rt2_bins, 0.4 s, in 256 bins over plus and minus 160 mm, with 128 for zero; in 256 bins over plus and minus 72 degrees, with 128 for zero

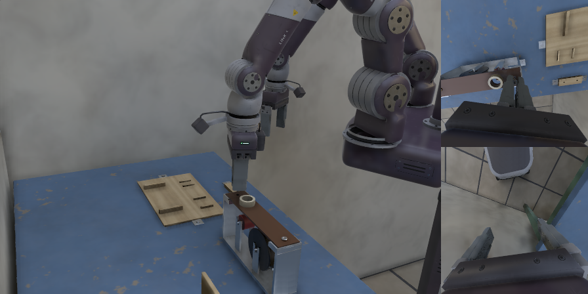R 413 -17 106, 0 0 -100, 0 100 0, 94. L 253 454 145, 1 1 -100, 62 -79 0, 10. Base. Camera -167 1170 550, 51 -78 -37, -83 -56 3

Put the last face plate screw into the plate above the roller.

0 128 128 128 128 128 128 0 128 128 121 128 128 128 241 128 128 128
